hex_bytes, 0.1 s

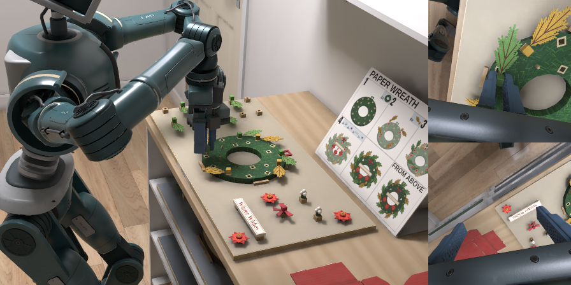R -10 629 1135, 0 100 0, 0 0 100, 110. L 10 872 1499, 0 100 1, 91 0 42, 12. Base. Camera 1778, 2 50 87, 100 -3 0

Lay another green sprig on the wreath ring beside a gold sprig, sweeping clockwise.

8008008008008008000008097F180F8167DE804E5A800800800
